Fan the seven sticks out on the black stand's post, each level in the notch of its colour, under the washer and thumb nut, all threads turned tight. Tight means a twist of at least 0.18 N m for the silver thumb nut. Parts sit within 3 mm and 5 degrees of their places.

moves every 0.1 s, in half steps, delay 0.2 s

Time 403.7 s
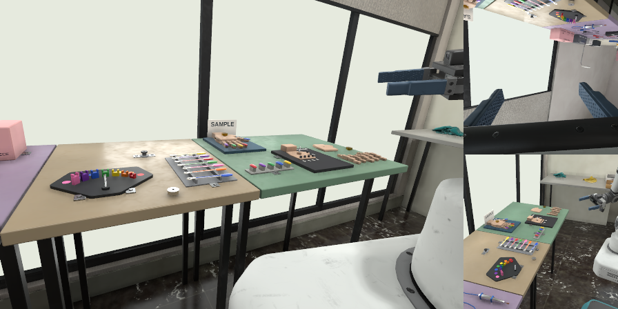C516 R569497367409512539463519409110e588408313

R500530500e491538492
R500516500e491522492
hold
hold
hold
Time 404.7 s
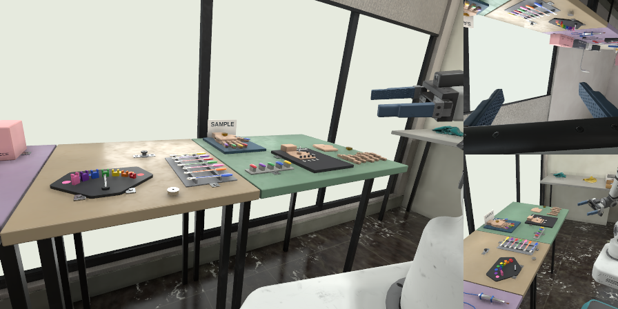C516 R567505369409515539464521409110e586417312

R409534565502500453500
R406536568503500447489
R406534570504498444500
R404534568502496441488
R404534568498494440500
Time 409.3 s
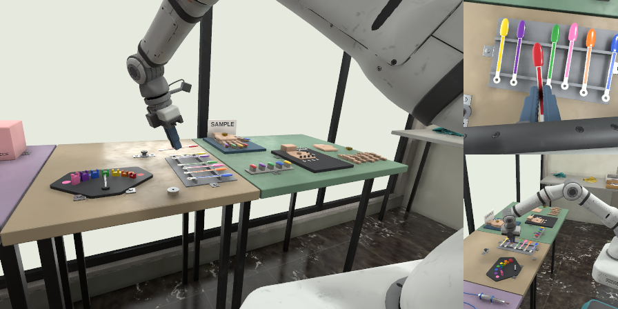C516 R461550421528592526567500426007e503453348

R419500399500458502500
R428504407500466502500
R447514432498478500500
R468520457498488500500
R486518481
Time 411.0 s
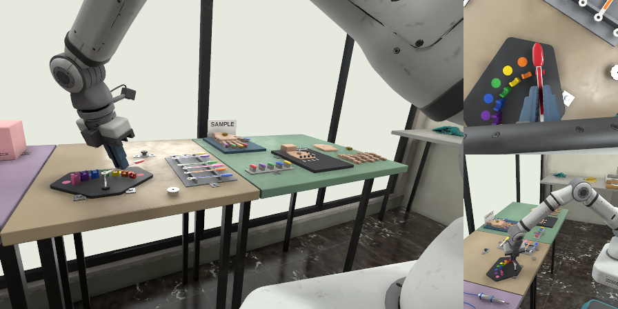C516 R437555391515593534591500459007e493447329

R502522498
R500526500
R500526500
R500520500
R500510500
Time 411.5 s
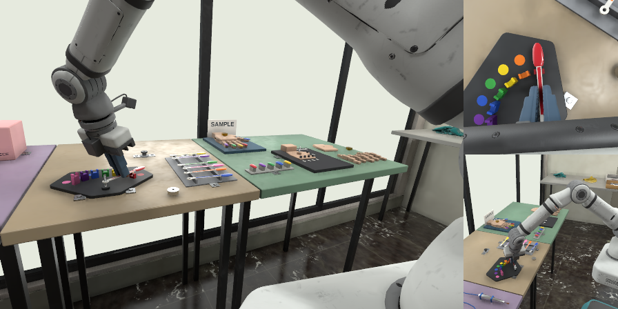C516 R437561391515593534591500459007e491450330

R500502500
hold
hold
R500500500500500500510
R500500500500500500508
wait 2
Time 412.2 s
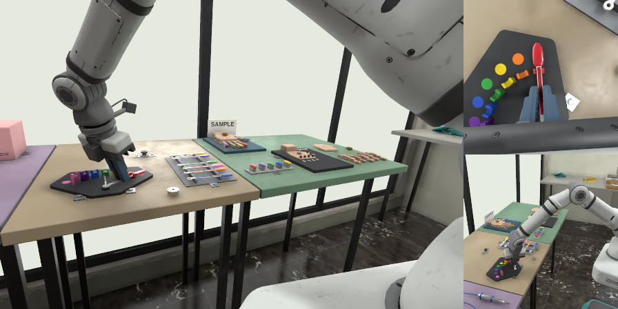C516 R437563391515593534591500459007e490451331

R500486500
R502464500500502500500
R519444508500510500500
R549434521500524500500
R580446535498536502504
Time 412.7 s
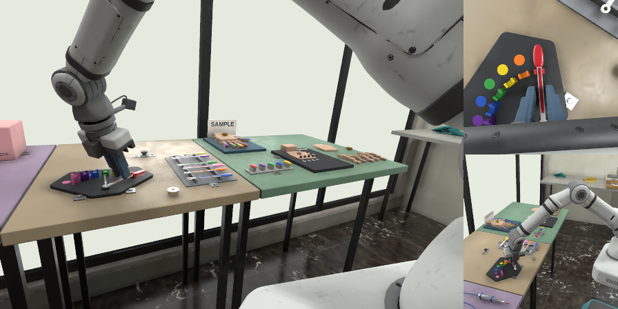C516 R437559391515593534591500459015e491450330

R605474547498544502500
R618494553498548500506
R619500554498548500500
R616506551500546500500
R609516547500542500500
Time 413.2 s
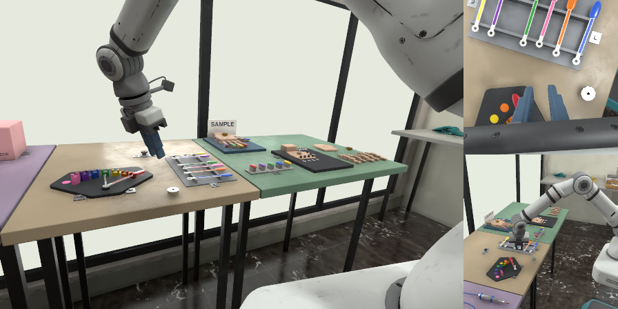C516 R460549401525593526572500431021e503442335

R584530538500532500500
R546544522500518500500
R517540508500508500500
R504522501
R502506500
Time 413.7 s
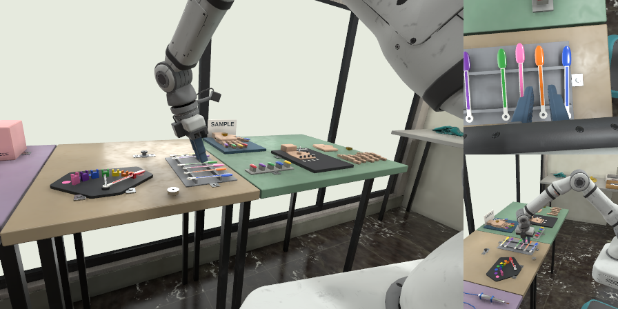C516 R484556412532594516545500411021e511444346

hold
hold
R498508500
R498514500
R500518500
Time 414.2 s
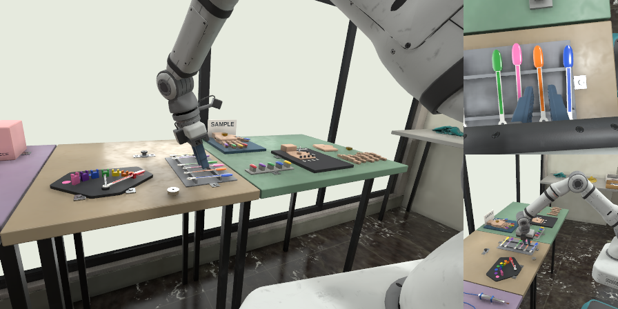C516 R485558412532594516545500411021e511444346

R500516498
R500510498
R500504500500500500479
hold
hold
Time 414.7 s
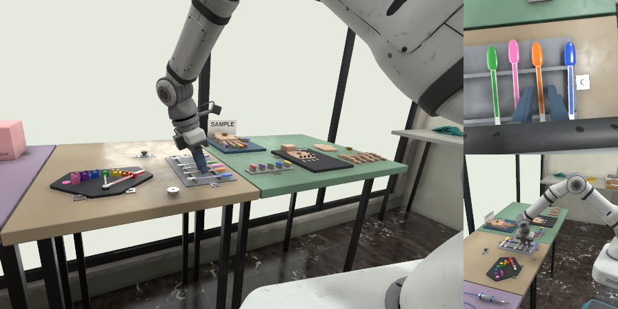C516 R484562412532594516545500411021e510446347

hold
hold
hold
R500496500
R498476502500496500500
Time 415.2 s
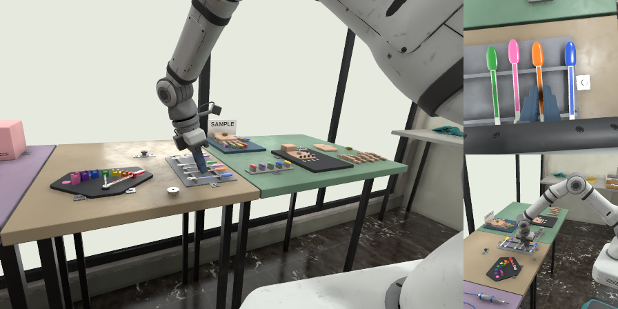C516 R485562412532594516545500411007e510446347

R492454500500488500500
R465442491500472500500
R435444478500454500500
R403466465500442498500
R384488457500434500500
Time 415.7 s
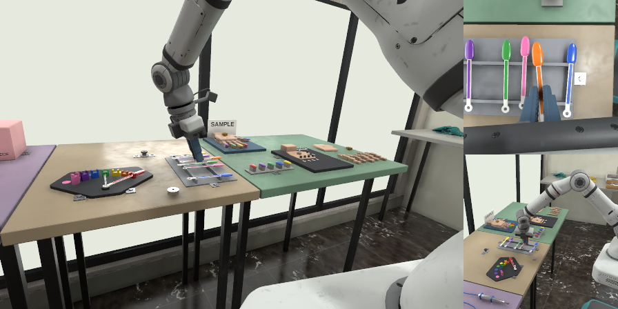C516 R479553411529594520558500419007e511442343

R375500451500432500500
R376500449500434500500
R384502449500440500500
R396506451500450502500
R428518462500468502500
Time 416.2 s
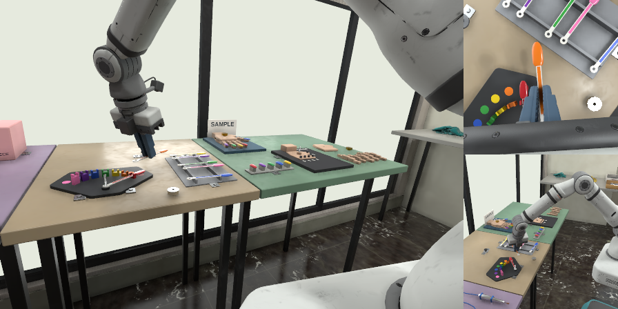C516 R444550397511593534596499472007e500442331

R458526477500484500500
R481522492
hold
hold
R502500500
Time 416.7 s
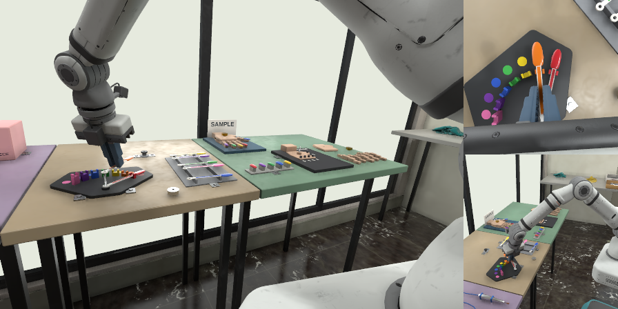C516 R433554392506593535599499487007e494446329

hold
hold
R500500500
R500504498
R500506498
R500508500
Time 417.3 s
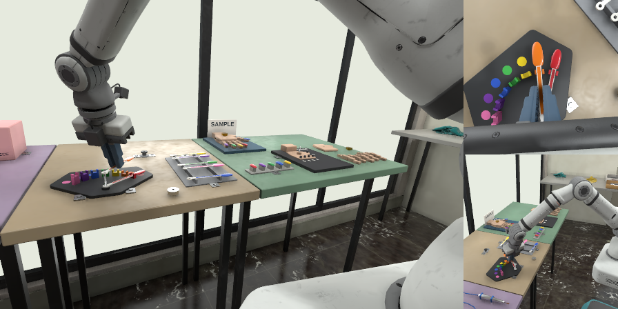C516 R433555392505594535599499487007e494446329

R500514500
R500522500
R502524500
R502524500
R500516500
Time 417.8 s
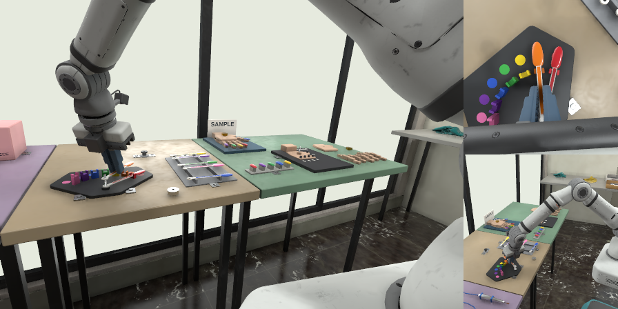C516 R433559392506593535599499487007e493448330

R500508500
hold
R500502500
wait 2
R500500500500500500510
R500500500500500500508
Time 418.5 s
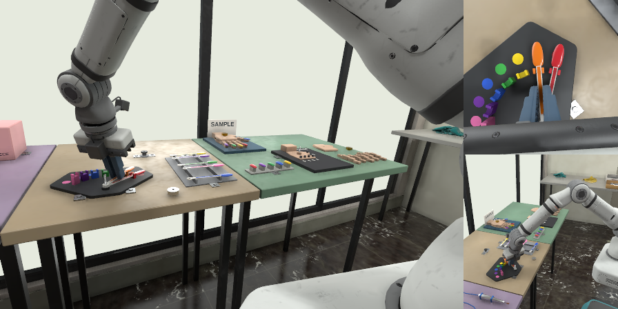C516 R433562392506593535599499487007e492450331

hold
hold
hold
hold
R502490500
R502466500500502500500
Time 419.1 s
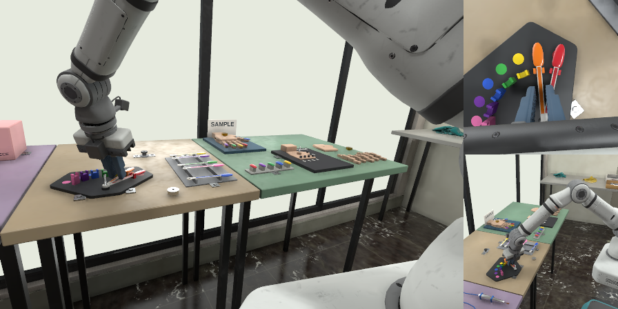C516 R433562392505593535599499487014e492450331

R510444519500512502500
R527436549500526502500
R544452581500538500503
R556476604500548498500
R562496613502554498505
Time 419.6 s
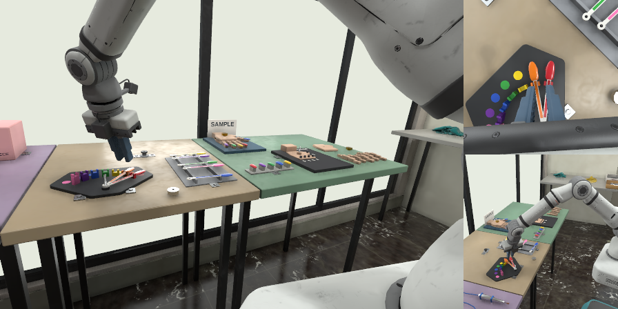C516 R437550399509594534597500474015e495446331

R564502616502556500500
R564500616502556500500
R564498616502554498500
R559508610502550498500
R554520601502544498500
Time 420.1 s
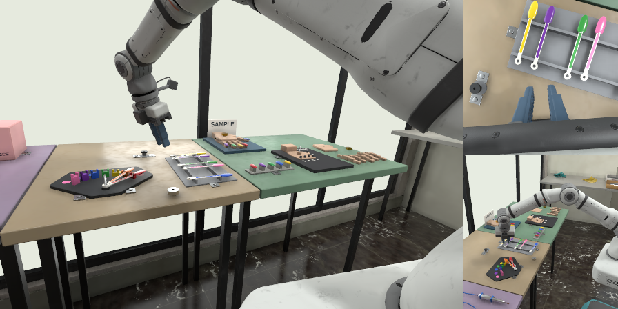C516 R456549433527593524567499426020e499464353

R543532578502534498503
R523546544502520500500
R507540516502508500500
R501520504
hold
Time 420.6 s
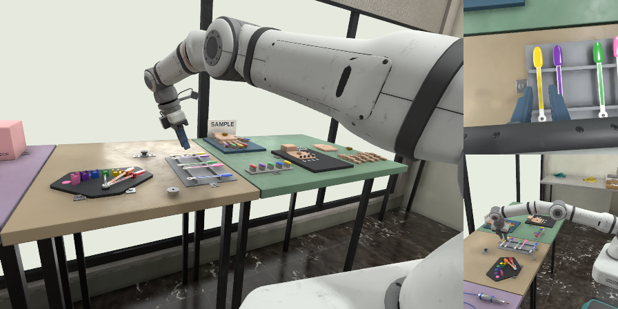C516 R466557450533593517545500411023e500487365

hold
R498498498500500500500
hold
hold
hold
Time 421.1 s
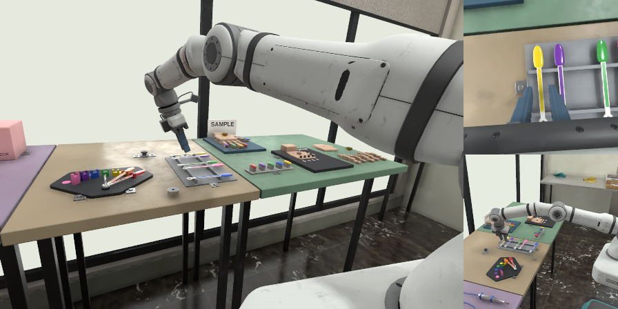C516 R465559450534593517545500411023e500489366

R500512502500500500497
R498524502
R498522500
R500508498500500500481
hold
hold
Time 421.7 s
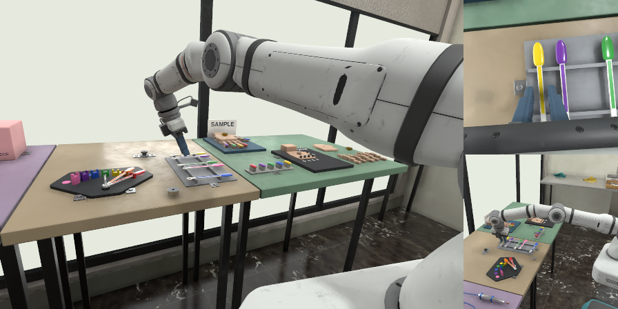C516 R465562450534593517545500411020e500492366

hold
R500494500
R498476502500496500500
R495454497500488500500
R481442474500472500500
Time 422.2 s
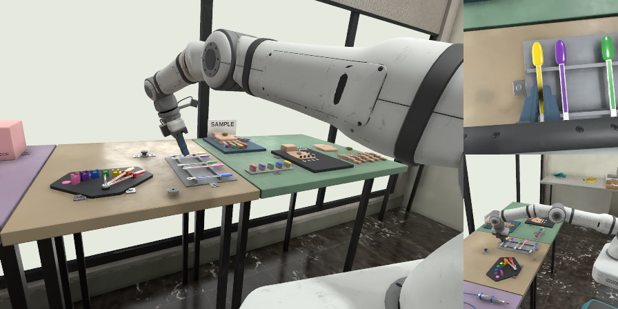C516 R465562450534593517545500411007e500491366

R465442444500454500500
R448462416500440500500
R436488397500432500500
R431500389500428500500
R431500389500426500500
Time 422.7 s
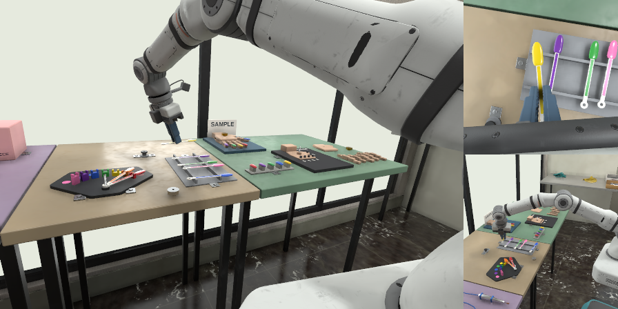C516 R458550439526593527572500430007e500467356

R432500388498430500500
R432502386498434498500
R438504389498442500500
R446506399498452500500
R462516427500468500500
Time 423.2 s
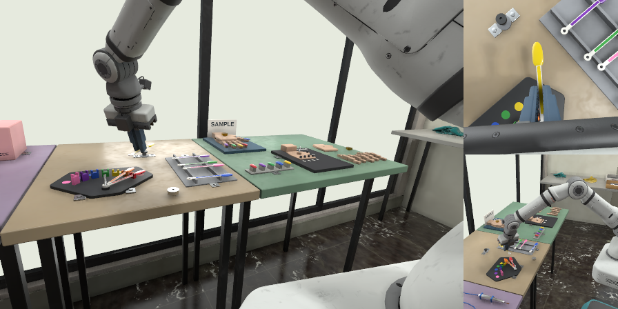C516 R437550406502593538600499496007e498445333

R478528457500484500500
R492522482
R497510495
hold
hold
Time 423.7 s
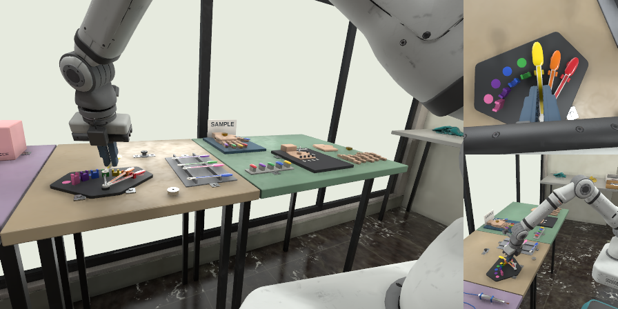C516 R430554392495593537599499517007e496444328

hold
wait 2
R500504498
R500506498
R500510498
R500514500
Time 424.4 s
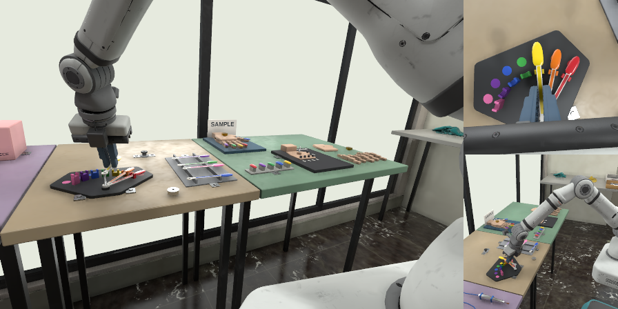C516 R430555391495593537599499516007e495444329

R500520500
R500522500
R502520500
R502514500500498500500
R500508500
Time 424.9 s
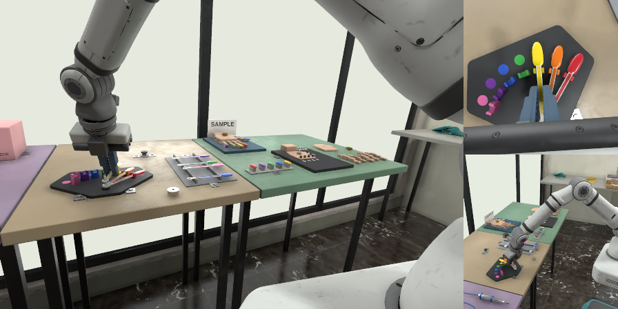C516 R430560391495593537599499516007e494447329

hold
hold
R500500500500500500510
R500500500500500500508
hold
hold
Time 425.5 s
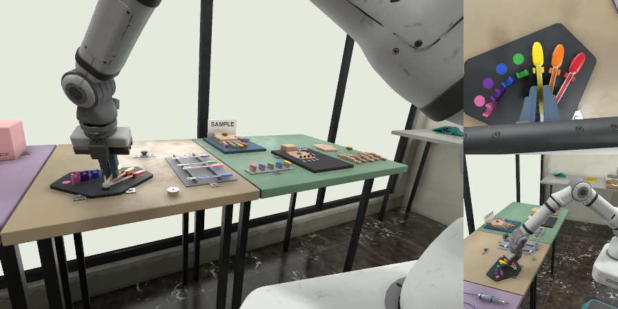C516 R430561391495593537599499517008e493448330

R502498500
R502480500500502500500
R507456504500506500500
R528440520500524500500
R553442542500544502503
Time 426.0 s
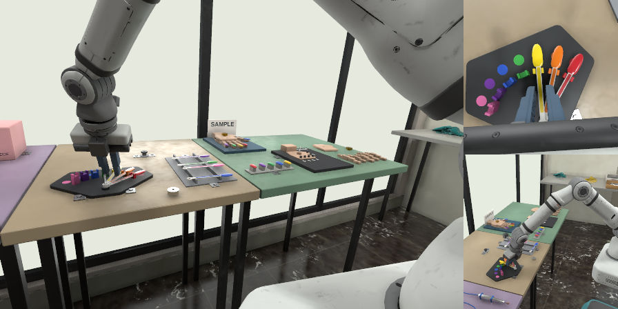C516 R430558392495593537599499516015e494447330

R575466561500560502500
R588488570500568500505
R591500570498570500500
R590500568500570500500
R590498568500572500500
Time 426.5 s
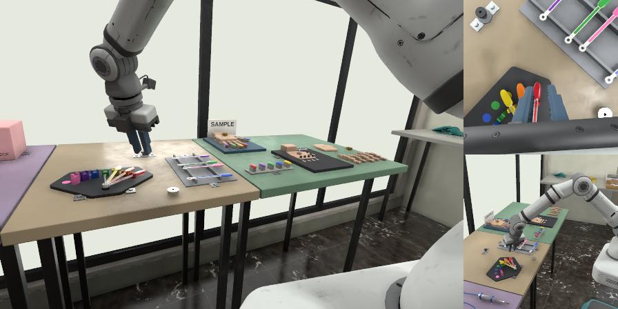C516 R448549406512593535595500467020e500443334

R590502568500570500500
R586514565500564500500
R576526557500554500503
R547538537500536498500
R521544517500518498500
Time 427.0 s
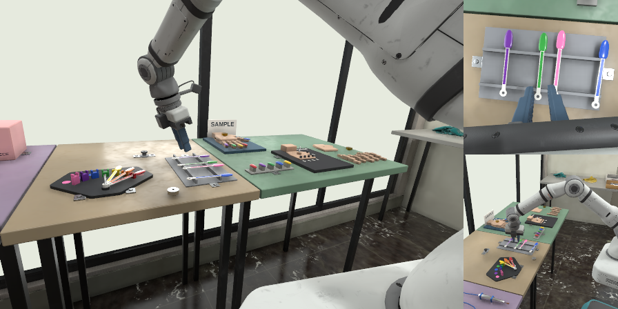C516 R472551424530593520556500417020e506450347

R505530503
R502512500502502500500
R500500500
hold
hold
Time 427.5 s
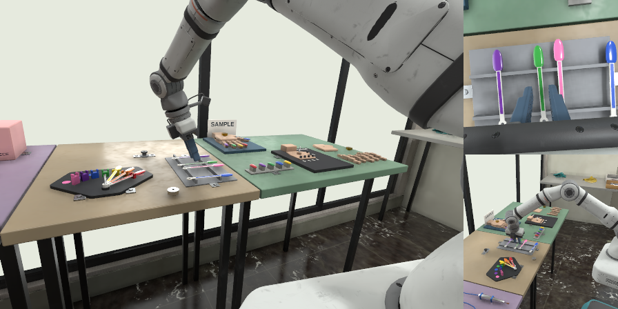C516 R477558427533593517544500410023e507456354

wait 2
R500508500500498500497
R502516500
R502518498
R500516498
R500510498
R500504500500500500480
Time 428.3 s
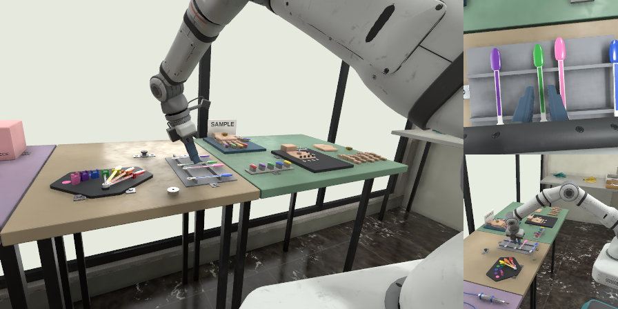C516 R477561427533593517545500411020e506458354

hold
R500500500
hold
R500496500
R500480500500496500500
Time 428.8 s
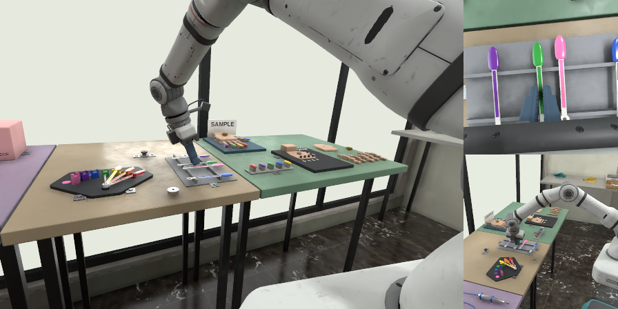C516 R477562427533593517545500411007e506458355

R496460501500488500500
R479444494500468500500
R459442483500450500500
R441460467500438500500
R429484457500432500500
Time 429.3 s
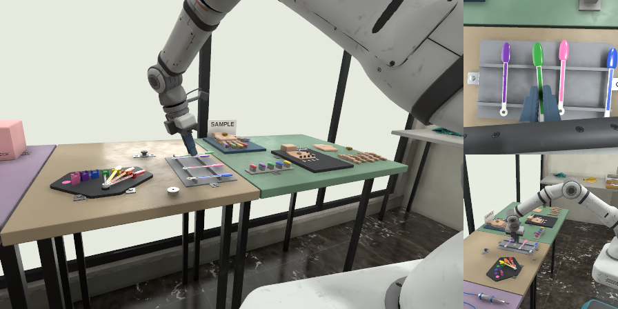C516 R474553426530593522560500420007e507453352

R422498453500432500500
R422500451500432500500
R421498447500430500500
R421500440500430500500
R419500436500432500500
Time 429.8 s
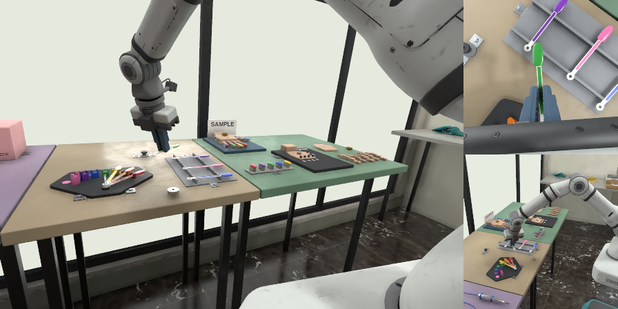C516 R454550414511593535596500472007e504445340

R418500432498432500500
R421502430498436500500
R428508434500446500500
R449518450500466500500
R472524470500482500500
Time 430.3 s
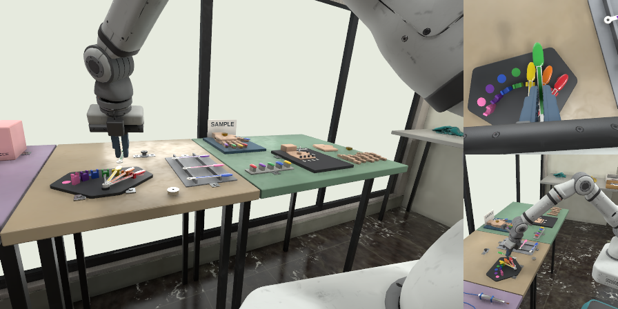C516 R432550396489593535594499533007e500442331

R488518487
R497508495
R500502500
hold
hold
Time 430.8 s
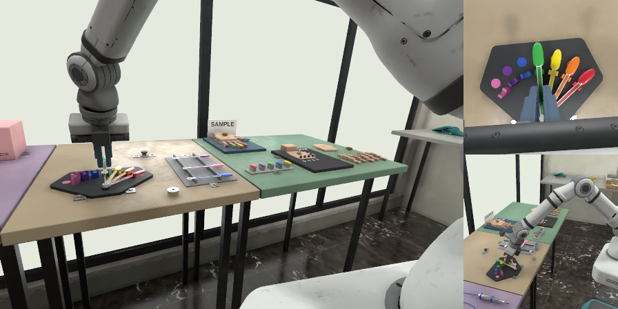C516 R426554390485593533589499545007e497443329

hold
R500500498
R500504498500498500500
R500506498
R500508500
R500512500
R500518500
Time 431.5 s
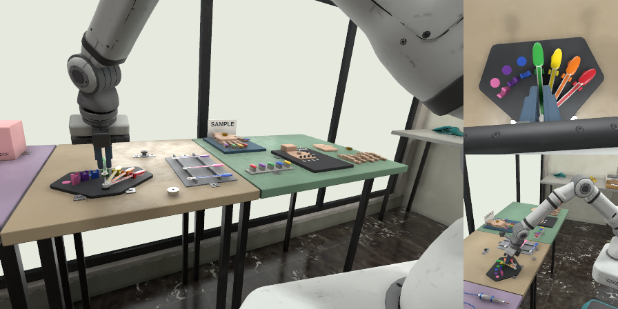C516 R426555390484593533589499545007e497444329

R500520500
R500518500
R500514500
R500508500
hold
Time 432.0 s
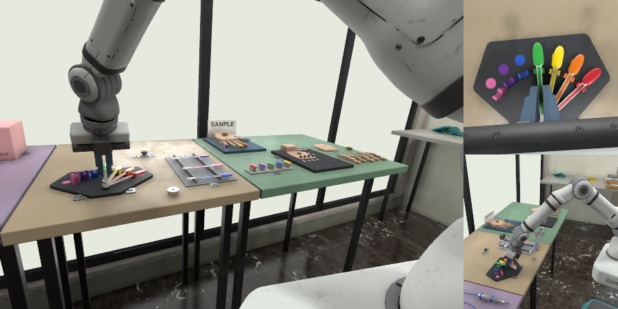C516 R426560390484593533589499545007e495446330

hold
R500500500500500500510
R500500500500500500508
hold
R502502500
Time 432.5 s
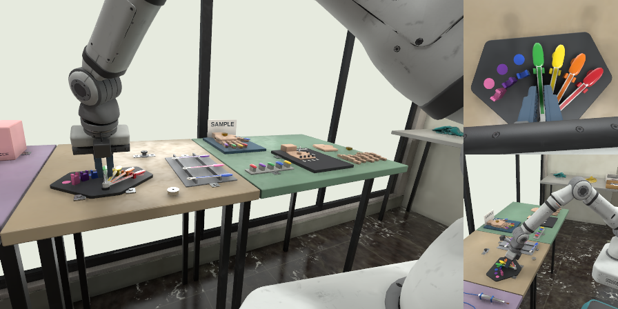C516 R426561390484593533589499545014e495446331

R502490500
R504468499500502500500
R522448505500516502500
R551444511498540500500
R576456516498558500503
